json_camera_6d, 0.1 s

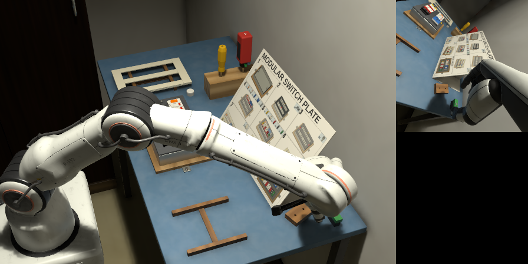R 293 177 1290, 26 61 75, -10 -75 65, 38, tips 21 25 177, 22 107 178, 8 62 105, -14 57 94, -31 55 84. Base. Camera 1155, -1 -74 -67
{"arm": {"position": [0.293, 0.177, 1.290], "rotation": [-0.961, 0.242, 0.131, -0.102, -0.754, 0.649], "gripper": 0.038, "thumb": [0.021, 0.025, 0.177], "index": [0.022, 0.107, 0.178], "middle": [0.008, 0.062, 0.105], "ring": [-0.014, 0.057, 0.094], "little": [-0.031, 0.055, 0.084]}, "base": [0.000, 0.000, 0.000]}

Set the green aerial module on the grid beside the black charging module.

{"arm": {"position": [0.332, 0.181, 1.308], "rotation": [-0.938, 0.334, 0.095, -0.196, -0.736, 0.648], "gripper": 0.038, "thumb": [0.021, 0.025, 0.177], "index": [0.021, 0.107, 0.178], "middle": [0.008, 0.062, 0.105], "ring": [-0.014, 0.057, 0.093], "little": [-0.030, 0.055, 0.084]}, "base": [0.000, 0.000, 0.000]}
